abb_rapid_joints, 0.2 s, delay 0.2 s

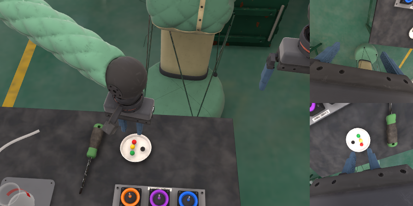R joints 116 36 -112 110 -73 77 -108, 712 -89 97, 1 0 -100, -5 -100 0, 31. L joints 124 55 -101 114 114 -98 59, 649 261 269, 0 0 -100, 0 -100 0, 110. Torso joints 520. Camera 1102 40 809, -56 -10 -83, -17 99 0
T_ROB_R: MoveAbsJ [115.9,36.1,-111.8,110.5,-73.1,77.5,-108.3], vmax, fine, tool0;
T_ROB_R: g_MoveTo 31.1;
T_ROB_L: MoveAbsJ [123.6,55.1,-100.6,114.5,114.0,-97.6,59.2], vmax, fine, tool0;
T_ROB_L: g_MoveTo 110.0;
Set_torso [519.9];

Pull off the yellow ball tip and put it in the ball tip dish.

T_ROB_R: MoveAbsJ [118.4,36.7,-110.2,112.5,-70.8,79.4,-107.0], vmax, fine, tool0;
T_ROB_R: g_MoveTo 109.0;
T_ROB_L: MoveAbsJ [123.4,55.1,-100.6,114.4,113.9,-97.5,59.2], vmax, fine, tool0;
Set_torso [521.1];
